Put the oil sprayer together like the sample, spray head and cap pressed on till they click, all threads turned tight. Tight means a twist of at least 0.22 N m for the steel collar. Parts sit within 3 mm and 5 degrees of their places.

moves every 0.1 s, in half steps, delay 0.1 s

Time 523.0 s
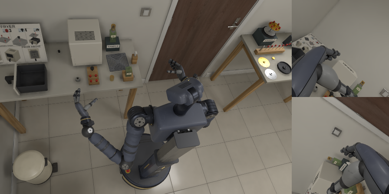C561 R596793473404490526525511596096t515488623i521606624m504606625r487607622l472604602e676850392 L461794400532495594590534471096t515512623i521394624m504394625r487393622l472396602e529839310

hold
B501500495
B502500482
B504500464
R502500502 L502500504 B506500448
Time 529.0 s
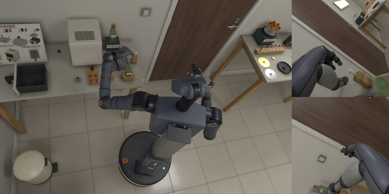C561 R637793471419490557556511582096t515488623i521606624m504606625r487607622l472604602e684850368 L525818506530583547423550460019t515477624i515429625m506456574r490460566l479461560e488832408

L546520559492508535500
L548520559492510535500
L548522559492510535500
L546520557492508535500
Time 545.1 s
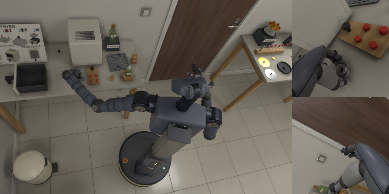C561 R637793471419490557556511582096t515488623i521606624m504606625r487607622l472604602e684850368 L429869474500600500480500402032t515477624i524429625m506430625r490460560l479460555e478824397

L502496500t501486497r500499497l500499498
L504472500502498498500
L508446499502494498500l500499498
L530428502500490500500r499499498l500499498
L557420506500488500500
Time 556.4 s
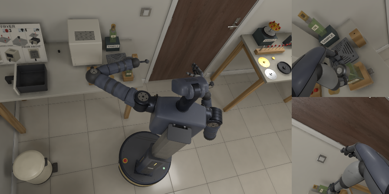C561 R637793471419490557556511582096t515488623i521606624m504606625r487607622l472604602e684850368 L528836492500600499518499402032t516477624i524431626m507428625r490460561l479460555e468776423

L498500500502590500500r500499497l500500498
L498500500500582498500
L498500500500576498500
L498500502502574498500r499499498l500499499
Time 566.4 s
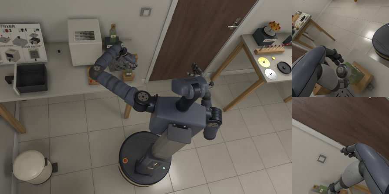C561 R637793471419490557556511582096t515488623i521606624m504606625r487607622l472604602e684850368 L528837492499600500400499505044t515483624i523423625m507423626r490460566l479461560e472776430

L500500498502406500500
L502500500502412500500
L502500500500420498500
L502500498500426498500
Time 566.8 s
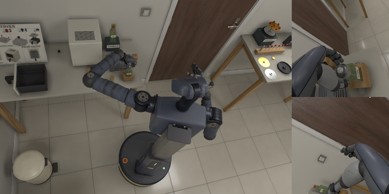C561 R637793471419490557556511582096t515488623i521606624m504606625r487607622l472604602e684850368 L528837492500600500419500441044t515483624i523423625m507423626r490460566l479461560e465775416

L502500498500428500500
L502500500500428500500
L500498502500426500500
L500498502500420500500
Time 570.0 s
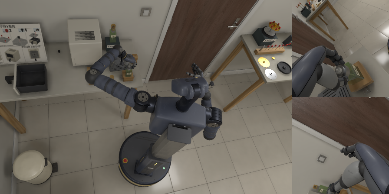C561 R637793471419490557556511582096t515488623i521606624m504606625r487607622l472604602e684850368 L528837492500600500400500490031t516477624i524432625m506428625r490458556l478458551e468775422

L502500502500604498500
L502500504500604500500e559500578
L504500502498604500500
L504500502498604500500
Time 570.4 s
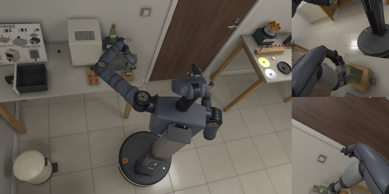C561 R637793471419490557556511582096t515488623i521606624m504606625r487607622l472604602e684850368 L528837492500600501421500562031t516477624i524432625m506428625r490458556l478458551e478776438

L504502502498604502500e562496558
L502502500500600502500
L502500500498586502500
L504500500498566500500t499490498i499505499m500505499r500499500
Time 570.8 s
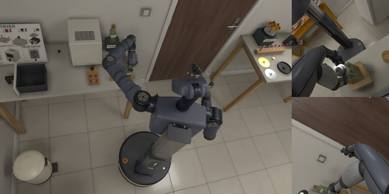C561 R637793471419490557556511582096t515488623i521606624m504606625r487607622l472604602e684850368 L528837492501600500483500599032t516477624i524432625m506428625r490458556l478458551e490776450

L504500500498538500500t500497500i500501500m500502500r500499500
Lt500501500i500499500m500499500r500501500
Lt500502500i500498500m500498500r500501500
Lt499503500i500497500m500496500
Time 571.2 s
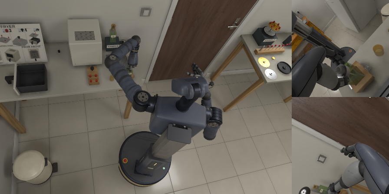C561 R637793471419490557556511582096t515488623i521606624m504606625r487607622l472604602e684850368 L528837493501600499507501600034t517478624i524431625m506428626r490457556l478458551e494776453

Lt499504500i500496500m500496500
L500500500
hold
hold
Re500502500 L500500500502476500500i500499500r500500501l500500501e492494495
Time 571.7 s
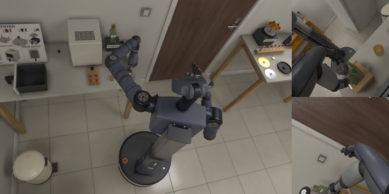C561 R637793471419490557556511582096t515488623i521606624m504606625r487607622l472604602e684850368 L528837492500600499507501600043t516483624i524426625m507423625r490458556l478458551e494776453

L500500500502448500500t499500500i500498500r500500503l500502504
L498498500500422500500r500500504l500501503
L498500498500404500500r500501503l501502505
L498500498500396500500r500503504l500500503e443502447
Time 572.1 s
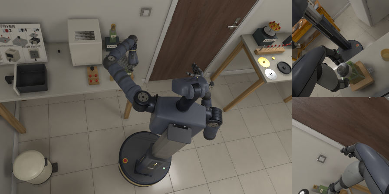C561 R637793471419490557556511582096t515488623i521606624m504606625r487607622l472604602e684850368 L528837493500600500473500596044t516483624i524424625m507423625r490458559l478459554e490776450

L498500498500396498500i500499500r500502504l500500503
L500498498500396498500
L500498498500396500500r500500502e439494424
L500500498502396500500l501500501
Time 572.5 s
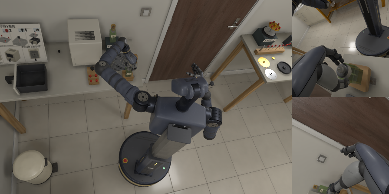C561 R637793471419490557556511582096t515488623i521606624m504606625r487607622l472604602e684850368 L528837492500600500413500550045t515483624i524423625m507423625r490461564l478460557e478777438

L500500498502396500500r500499502
L500498498502400498500
L500498498502406498500l500501501
L502500498502414500500
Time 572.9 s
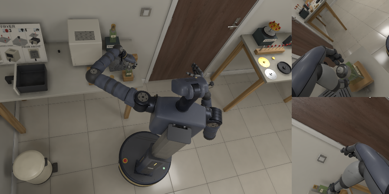C561 R637793471419490557556511582096t515488623i521606624m504606625r487607622l472604602e684850368 L528837492500600500403500476045t515483624i524423625m507423625r490460566l479460558e468775421

L502500500500422500500
L502500500500428500500
L502500500500428500500
L502500500500428500500
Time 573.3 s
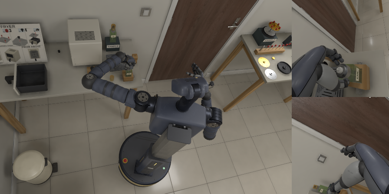C561 R637793471419490557556511582096t515488623i521606624m504606625r487607622l472604602e684850368 L528837492499600500433500426045t515483624i524423625m507423625r490460566l478461559e464775413

L500498500500426500500
L500498500502420500500e507496524
L502500502502416500500
L502498504502410500500
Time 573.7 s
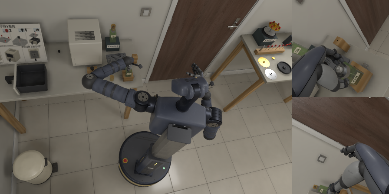C561 R637793471419490557556511582096t515488623i521606624m504606625r487607622l472604602e684850368 L528837492500600500474499403045t515483624i524423625m507423625r490460566l478461559e464775414

L500502502500400500500e537500582
L500500502500396500500
L500498504498394502500
L502500502498408502500t500491500i500508500m500509500
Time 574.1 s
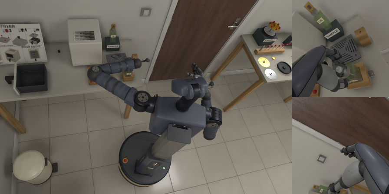C561 R637793471419490557556511582096t515488623i521606624m504606625r487607622l472604602e684850368 L528837492500600501550501414045t515483624i524423625m507423625r490460566l478461559e472775429

L502500498498436502500t500488500i500512500m500512500
L500500498498464500500t500498499i499500500m500501499
Lt501488497i499501499m499504497r500500498l501500499
L498502498500510500500t503476493i498506498m499510495r500500497l501500497
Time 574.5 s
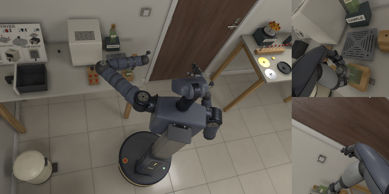C561 R637793471419490557556511582096t515488623i521606624m504606625r487607622l472604602e684850368 L528837492500600501585501447034t515478625i524430626m507428627r490460566l478461559e480777441

L500500498500536500500t502478494i499510498r500500497e478492475
L500500498500564500500t501478493i499512497m500515495r500500497l501500498
L498500498500590500500t500477493i499514497m500516495r500500497l501499498
L498500498500604500500t500473491i498514496m500517494r500500497l500500498
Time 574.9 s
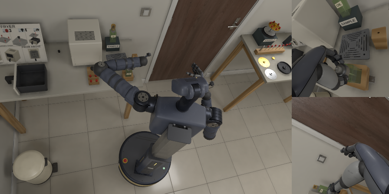C561 R637793471419490557556511582096t515488623i521606624m504606625r487607622l472604602e684851368 L529837492500600500571500429031t517474624i524429625m506427625r490460563l479461556e476776436

L498500498500608500500t501469489i498515496m500518494r500500497l500500498
L498500498500602500500t501467487i498515495m500519493r500499497l500500498
L498500500502592500500l500499498
L498500500500586498500i498515496r500499498l500499498
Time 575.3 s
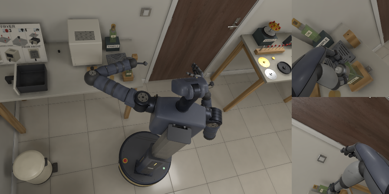C561 R637793471419490557556510582096t515488623i521606624m504606625r487607622l472604602e684850368 L528838492499600499502499400030t517475624i524431625m506428625r490460559l479460553e466775418

L498500500500580498500
L498500502502574498500
L498500502502572498500t500468488r499499499l500499499e500494504
L498500504500572500500
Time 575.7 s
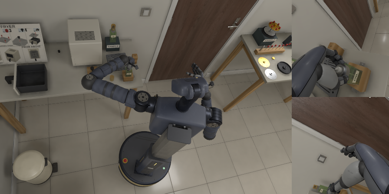C561 R637793471419490557556511582096t515488623i521606624m504606625r487607622l472604602e684850368 L528838492499600500446499416030t517475624i524431625m506428625r490459557l478459552e464775412

L498500504500574500500
L500500504500578498500r500498499
L500500502500586498500e521502553
L500500502500598498500
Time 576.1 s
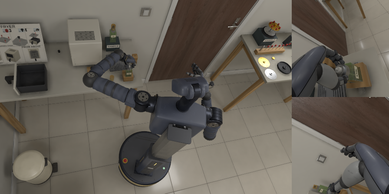C561 R637793471419490557556511582096t515488623i521606624m504606625r487607622l472604602e684850368 L528838492499600500410499456030t517475624i524431625m506428625r490458556l478458551e466775417

L502500504500604498500
L504500504498606498500e551504583
L504500502498596500500
L504500502500584500500
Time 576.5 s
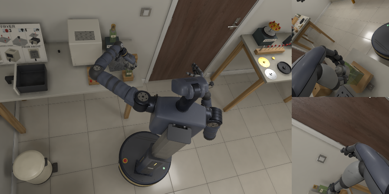C561 R637793471419490557556511582096t515488623i521606624m504606625r487607622l472604602e684850368 L528838492500600500404500528030t517475624i524431625m506428625r490457556l478458551e474776432

L504500502500572500500e543496551
L504500500498564500500t497467487m499518494
L504500500498560500500
L502500500498558500500t491467487m501516495
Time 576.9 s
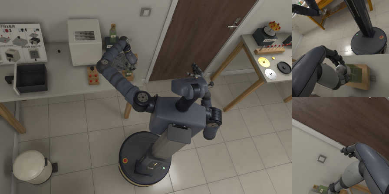C561 R637793471419490557556511582096t515488623i521606624m504606625r487607622l472604602e684851369 L528838493500600501428500570029t522475624i524431625m506430625r490457556l478458551e483775444

L502500500500558500500
L506500502500558500500t488469487m501517493
L508500503498550500500
L512500503498540500500t488473489i499509497m499519492e525492520
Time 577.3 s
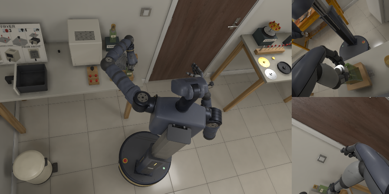C561 R636793471419490557556510582096t515488623i521606624m504606625r487607622l472604602e684851369 L527838492500600500467500595022t523470623i523436624m506429626r490457556l478458551e489776449

L514498503500524500500t497474489m499517493
hold
hold
Lt494473489i498511497m500521493
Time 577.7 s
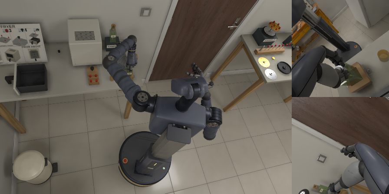C561 R636793471419490557556510582096t515488623i521606624m504606625r487607622l472604602e684850368 L526838492500600499485500599016t525466622i523439623m505430625r490457556l478458551e492775451

L504500502500500500500
hold
Lt493479490i499510497m501521492
L508500505t493488494i499508497m500518493
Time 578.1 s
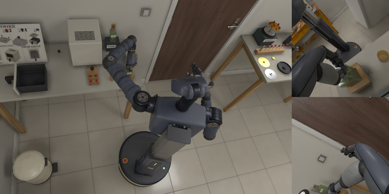C561 R636793471419490557556510582096t515488623i521606624m504606625r487607622l472604602e684850368 L526838492499600499485501599000t526450617i522444622m505436624r490457556l478458551e491775451

Li499509497
Lt493488494i499511496m499517493
Lt493487494m500517493
Lt495490495i499510497m500515494
Lt492505501i499499500m500505497r500502502l500500502
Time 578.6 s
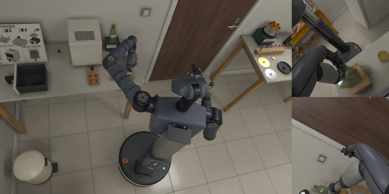C561 R637793471419490557556510582096t515488623i521606624m504606625r487607622l472604602e684850368 L526838491499600499485501599000t527449617i523442624m507438625r490457556l478458551e491775451

Lt489526506i500485502m500491500r500503508l501502506
Lt489537506i501479502m500484500r500502506l501502505
Lt487541507m500484501l500501503
Lt486541505m500492501r500500502l500500502
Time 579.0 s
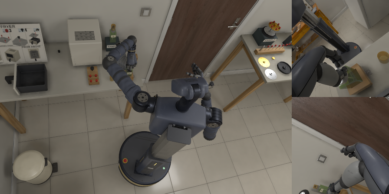C561 R636793471419490557556510582096t515488623i521606624m504606625r487607622l472604602e684850368 L526838491499600499485501599011t525456618i523429626m507430625r490460562l479460556e491775451

Lt483536503i500498500r500500502
Lt494510500r500500502l500500502
L502498500500492500500t502493501i500501500r500500502
R496498496 L502496496502470498500t505487501i500501499r500500502
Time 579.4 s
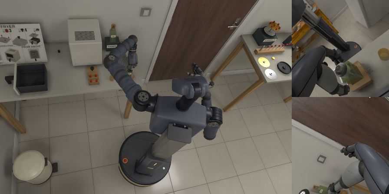C561 R637793472419490557557511582096t515488623i521606624m504606625r487607622l472604602e684850368 L527838493499600499485501599059t511496623i523421626m507422626r490459564l478460558e492775452

L504498498502452498500l501500501
L504500500500450500500
L502500502498456500500l501501501
L502498500500460500500
